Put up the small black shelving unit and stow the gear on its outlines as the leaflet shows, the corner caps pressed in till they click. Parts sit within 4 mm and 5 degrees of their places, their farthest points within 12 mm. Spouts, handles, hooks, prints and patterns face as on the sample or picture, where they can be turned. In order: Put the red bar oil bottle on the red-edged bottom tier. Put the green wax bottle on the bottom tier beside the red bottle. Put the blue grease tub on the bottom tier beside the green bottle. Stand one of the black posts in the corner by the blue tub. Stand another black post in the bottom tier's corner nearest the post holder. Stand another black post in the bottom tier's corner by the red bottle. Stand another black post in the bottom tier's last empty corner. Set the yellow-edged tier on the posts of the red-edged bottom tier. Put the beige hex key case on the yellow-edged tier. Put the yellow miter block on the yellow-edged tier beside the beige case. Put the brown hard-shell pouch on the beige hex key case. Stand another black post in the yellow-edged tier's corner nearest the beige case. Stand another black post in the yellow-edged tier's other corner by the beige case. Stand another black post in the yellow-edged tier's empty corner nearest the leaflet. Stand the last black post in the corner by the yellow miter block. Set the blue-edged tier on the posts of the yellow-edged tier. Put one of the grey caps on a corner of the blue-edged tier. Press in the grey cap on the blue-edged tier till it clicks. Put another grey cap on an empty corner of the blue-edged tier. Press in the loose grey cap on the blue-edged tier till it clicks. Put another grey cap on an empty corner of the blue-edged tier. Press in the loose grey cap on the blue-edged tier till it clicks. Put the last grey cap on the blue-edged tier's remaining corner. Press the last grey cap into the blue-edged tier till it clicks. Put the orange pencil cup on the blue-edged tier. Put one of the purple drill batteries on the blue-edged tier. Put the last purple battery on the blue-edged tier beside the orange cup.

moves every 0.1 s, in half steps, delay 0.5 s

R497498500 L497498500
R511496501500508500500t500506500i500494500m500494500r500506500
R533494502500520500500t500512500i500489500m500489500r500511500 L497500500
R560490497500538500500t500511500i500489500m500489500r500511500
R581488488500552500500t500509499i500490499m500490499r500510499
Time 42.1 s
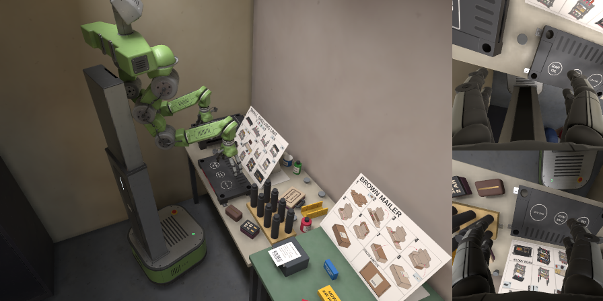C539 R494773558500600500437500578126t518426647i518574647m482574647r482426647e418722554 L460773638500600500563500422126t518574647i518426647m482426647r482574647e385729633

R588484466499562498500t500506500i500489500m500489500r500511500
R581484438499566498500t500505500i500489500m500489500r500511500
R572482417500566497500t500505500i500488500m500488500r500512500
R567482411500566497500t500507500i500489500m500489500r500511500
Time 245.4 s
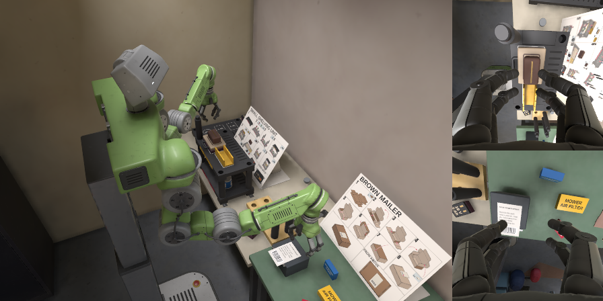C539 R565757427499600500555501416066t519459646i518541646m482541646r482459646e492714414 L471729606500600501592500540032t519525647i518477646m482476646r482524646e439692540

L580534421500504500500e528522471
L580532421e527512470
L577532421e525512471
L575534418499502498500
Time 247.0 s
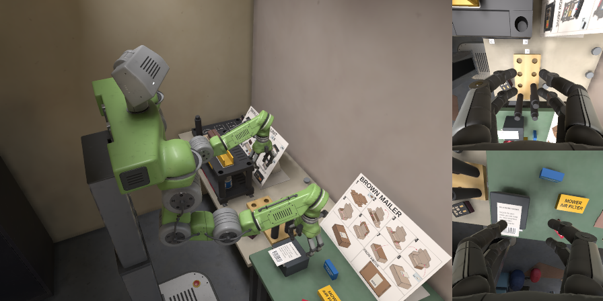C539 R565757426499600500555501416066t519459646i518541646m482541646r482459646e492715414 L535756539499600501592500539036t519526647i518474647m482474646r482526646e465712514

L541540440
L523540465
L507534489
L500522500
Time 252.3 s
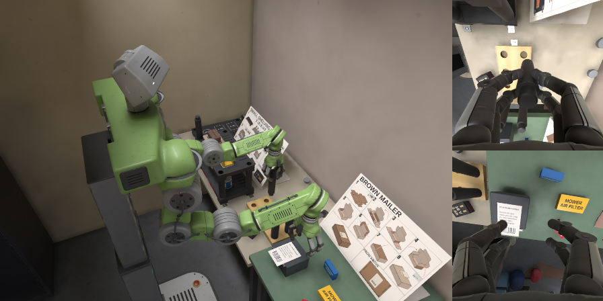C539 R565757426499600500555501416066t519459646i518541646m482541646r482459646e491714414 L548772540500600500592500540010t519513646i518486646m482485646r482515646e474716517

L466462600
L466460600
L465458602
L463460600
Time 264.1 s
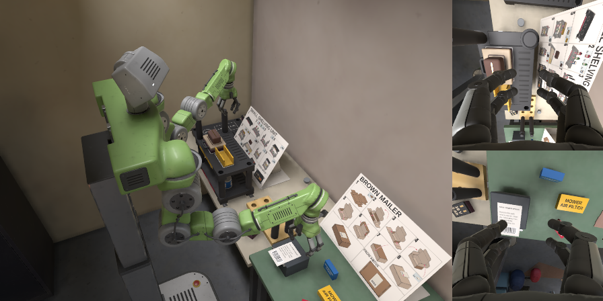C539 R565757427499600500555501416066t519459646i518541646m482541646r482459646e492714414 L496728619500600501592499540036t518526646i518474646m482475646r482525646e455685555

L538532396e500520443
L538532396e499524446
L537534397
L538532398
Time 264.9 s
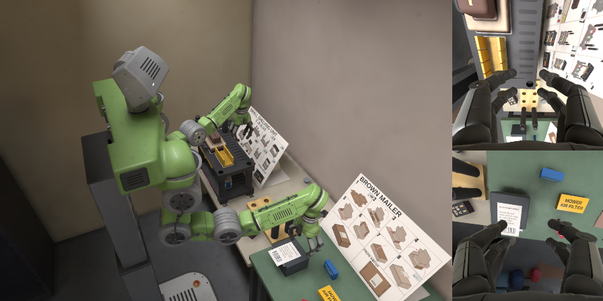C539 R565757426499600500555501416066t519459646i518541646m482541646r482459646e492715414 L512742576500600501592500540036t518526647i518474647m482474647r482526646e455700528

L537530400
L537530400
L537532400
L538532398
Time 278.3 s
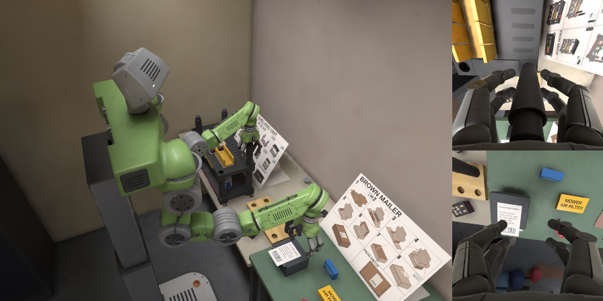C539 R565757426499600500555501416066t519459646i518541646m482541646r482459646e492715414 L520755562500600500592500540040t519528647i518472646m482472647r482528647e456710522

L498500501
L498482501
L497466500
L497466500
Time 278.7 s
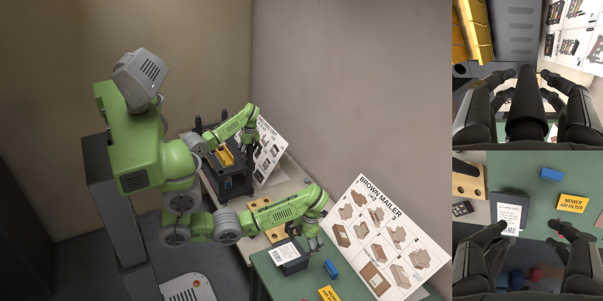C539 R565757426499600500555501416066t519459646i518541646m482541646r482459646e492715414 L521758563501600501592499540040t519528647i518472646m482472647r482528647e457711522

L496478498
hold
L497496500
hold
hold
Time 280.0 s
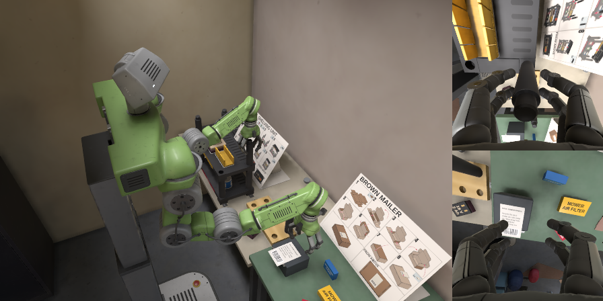C539 R565758430499600500558501419060t519462646i518539646m482538646r482462646e492715415 L521747563500600500592500540040t519528647i518472646m482472647r482528647e458705523

R499522605502470499500t500499501i500501501m500501501r500499501 L435474585500476500500
R496522605500470497500 L432488587500474500500
R496522602500472497500m500503501 L427496584500474500500
R498520595502474499500 L423496579500474500500
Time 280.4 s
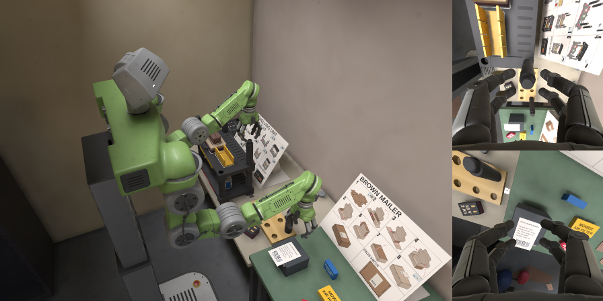C539 R565763450499600500573501431040t519472646i518528646m482528646r482472646e495716423 L519728566500600500590500543040t519528647i518472646m482472647r482528647e458691525

R500518575502478499500 L419496572501474502500
R500516550502484499500 L415496567501472502500
R498516523 L409498560501472502500
R499514506 L404494553503474500500
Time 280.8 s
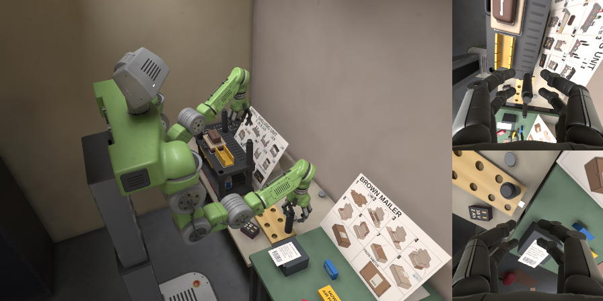C539 R565768472499600499586500448035t519474647i518525646m482525646r482475646e500716433 L507721583500600499582500557040t519528647i518472646m482472647r482528647e454685533

L399494544503474500500
R501502494 L397494541500474500500
R499500496 L398496537500474500500
L403496536501476502500
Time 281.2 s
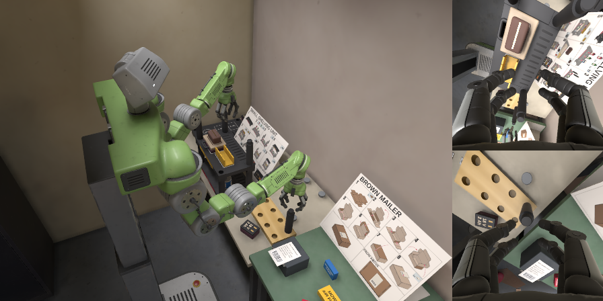C539 R565772489500600499593500462036t519473647i518526646m482526647r482474646e504714442 L491721599500600499570501572040t519528647i518472646m482472647r482528647e449684540

L422498528501480502500
L444498520500486503500
L471498509
L490496500501498502500
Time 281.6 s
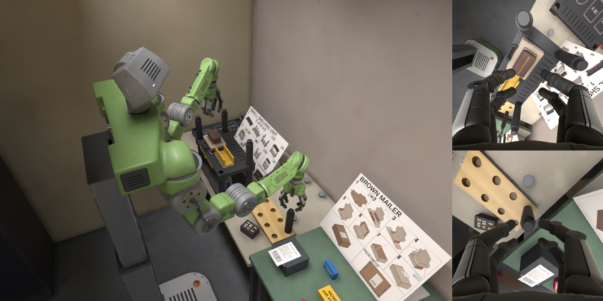C539 R566774490500600499593500463036t519473647i518526646m482526647r482474646e504714443 L471720610501600500555500584040t519528647i518472646m482472647r482528647e440684544

hold
hold
hold
hold
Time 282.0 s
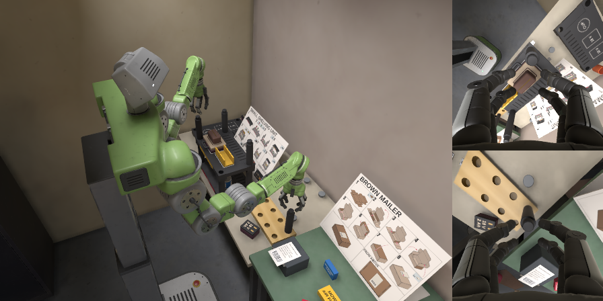C539 R565774490500600499593500463036t519473647i518526646m482526647r482474646e504714443 L455720617500600499542500591040t519528647i518472646m482472647r482528647e434684547

hold
L499498496
hold
hold
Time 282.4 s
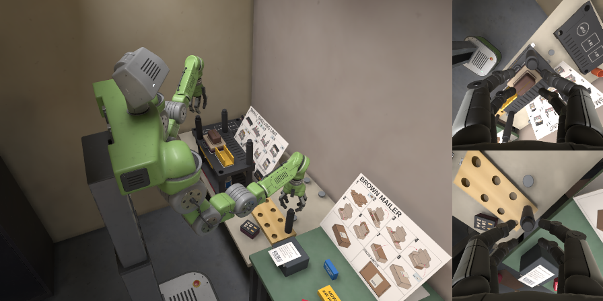C539 R566774490500600499593500463036t519473647i518526646m482526647r482474646e504714443 L454720618500600500541500591040t519528647i518472646m482472647r482528647e433683548

hold
R499514496
R499532496501498502500
R499544496
R499544496
R499546496502500499500
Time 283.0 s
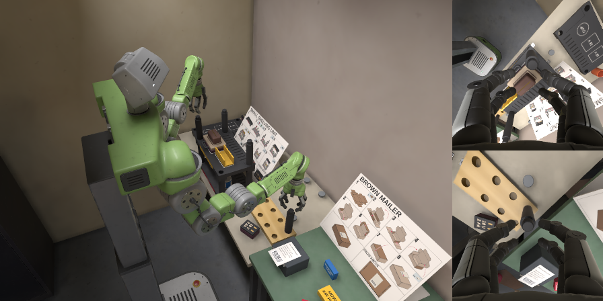C539 R566774490500600499593500463036t519473647i518526646m482526647r482474646e504714443 L454720618500600500541500591040t519528647i518472646m482472647r482528647e433683548

R497546497t500504500i500498500m500497500r500502500
R499542498t500506500i500495500m500495500r500504500
R499536498t500506499m500495499
R499520498t500506500i500495500m500495500r500504500
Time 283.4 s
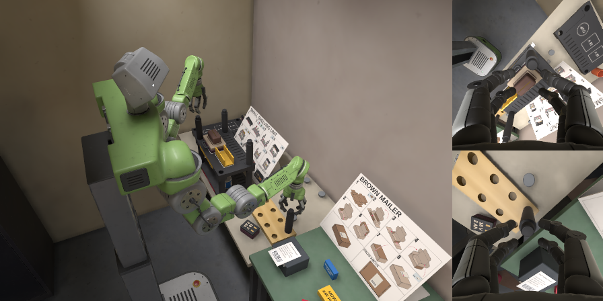C539 R566781490499600500593501464036t519473647i518526646m482526647r482474646e505716443 L453720618500600500541500591040t519528647i518472646m482472647r482528647e433683548

R497508497t500505500i500495500m500495500r500504500
Rt500505500i500495500m500496500r500504500
Rt500505500i500495500m500495500r500504500
Rt500501500i500495500m500499500r500504500
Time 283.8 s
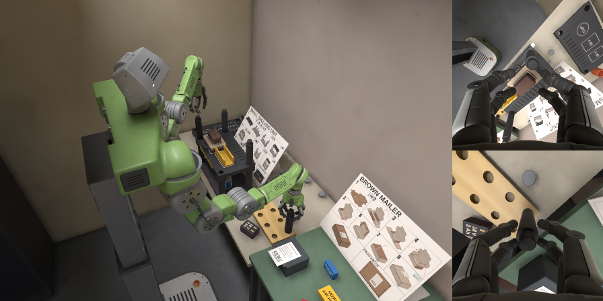C539 R566790489499600500593501464029t519478647i518523646m482523647r482477646e505719442 L453720617500600500541500591040t519528647i518472646m482472647r482528647e433683548

Ri500499500r500504500
Rt500504498i500497498m500495498r500503499
R497496497t500508497i500492497m500490496r500507497
R497484497t500510497i500489496m500487495r500510496
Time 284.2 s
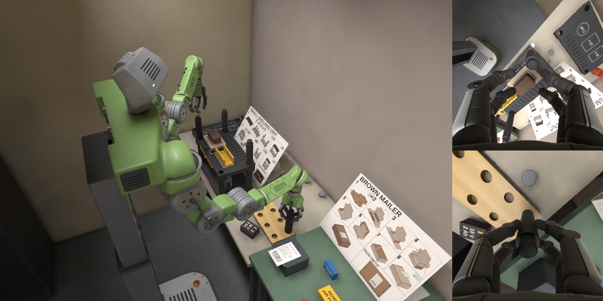C539 R566792489500600500593500464017t519484647i518518647m482518647r482481646e505719443 L454720618500600500541500591040t519528647i518472646m482472647r482528647e433683548

R499470498t500506498i500492497m500490497r500508497
R500462497t499505498
R500462497
R499476496t499506498i500493498m500490497r500508497
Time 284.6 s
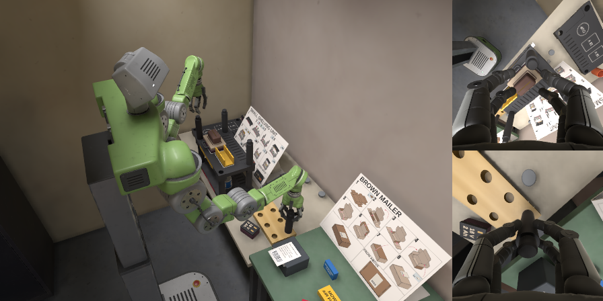C539 R566792489500600500593500464014t519485646i518516646m482517647r482483646e505719443 L453720618500600500541500591040t519528647i518472646m482472647r482528647e433683548

Ri500491497m500489496r500510496
R499498498t499508497i500490496m500487495r500511496
Ri500489496r500512496
R496496501
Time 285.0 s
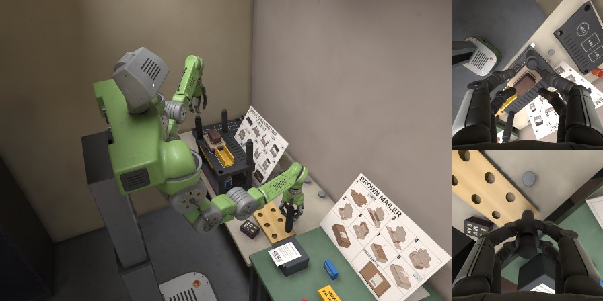C539 R566787489500600500593500464011t519487646i518514646m482516646r482484646e504718442 L453720618500600500541500591040t519528647i518472646m482472647r482528647e433683548

R481488508500498500500
R464474519i500490496
R443460534500496500500
R427448547500494500500
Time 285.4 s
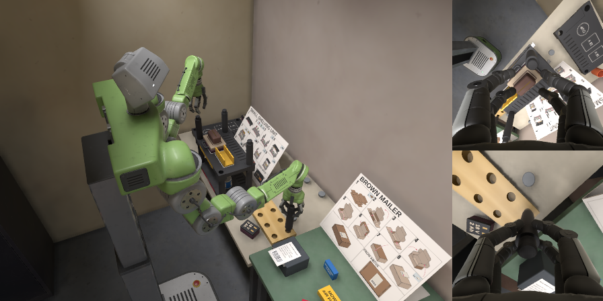C539 R566785489500600500593500464010t519487646i518514646m482516646r482484646e504717442 L454720618500600500541500591040t519528647i518472646m482472647r482528647e433683548

R418442552498492501500
R415442554498492501500
R415442554500492503500
R415442554501492502500
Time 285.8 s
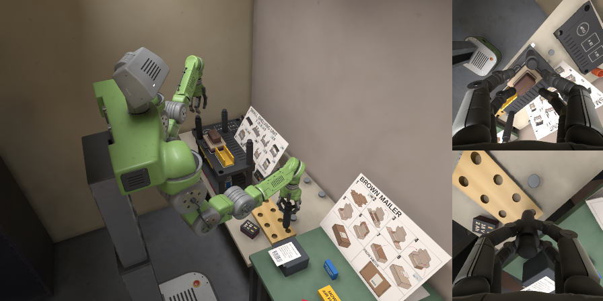C539 R561782493500600500594500465010t519487646i518513646m482516646r482484646e502717443 L454720618500600500541500591040t519528647i518472646m482472647r482528647e433683548

R417440556501492502500
R415440554498492501500
R415440554498494501500
R415440554500494503500
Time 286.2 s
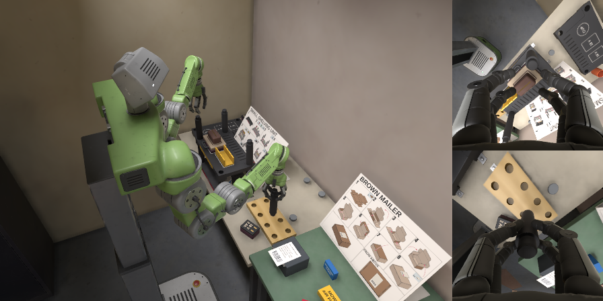C539 R545770504500600500595500470010t519487646i518513646m482516646r482484646e494714446 L453720618500600500541500591040t519528647i518472646m482472647r482528647e433683548

R417440556501492502500
R417440553501492502500
R415442554501492502500
R417440553498492501500
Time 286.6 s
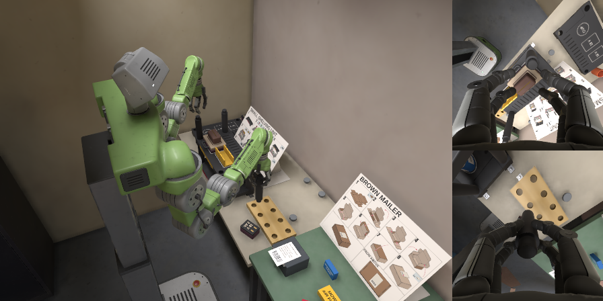C539 R528758516500600499597500475010t519487646i518513646m482516646r482484646e488708450 L454720617500600500541500591040t519528647i518472646m482472647r482528647e434683547

R415440554498492501500
R415442554501494502500
R415450554501494502500
R420462551500492500500
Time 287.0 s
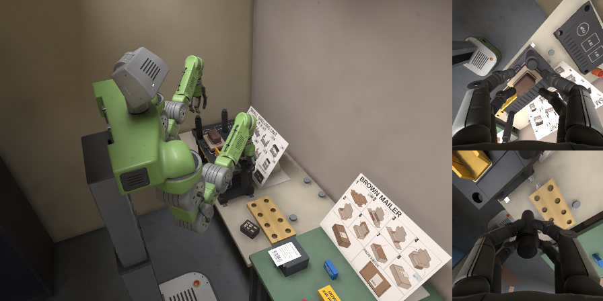C539 R511746528500600500598500480010t519487646i518513646m482516646r482484646e482700457 L453720618500600500541500591040t519528647i518472646m482472647r482528647e434683547

R443494534
R469526515
R488534502
R497522497
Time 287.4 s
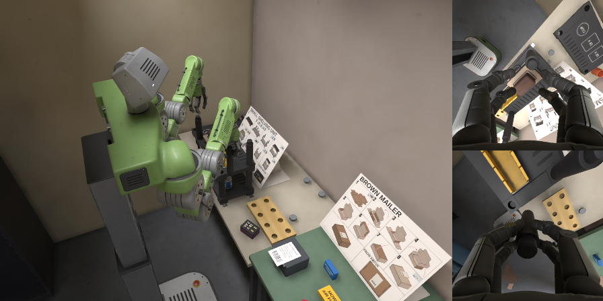C539 R494735540499600499599501485010t519487646i518513646m482516646r482484646e476689466 L453720618500600500541500591040t519528647i518472646m482472647r482528647e434683547

R502510496
R502504496
R499500498503500500500
R497500497
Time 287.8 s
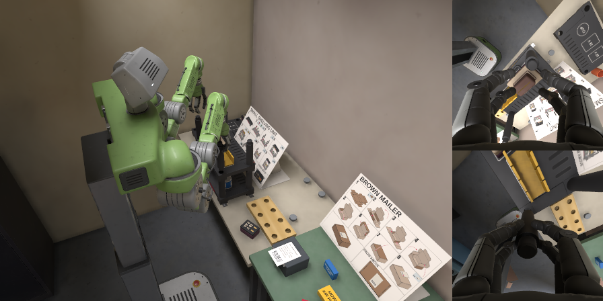C539 R483736547499600498599500488010t519487646i518513646m482516646r482484646e471685472 L453720618500600500541500591040t519528647i518472646m482472647r482528647e434683547

hold
Re500518510
hold
Re500514510
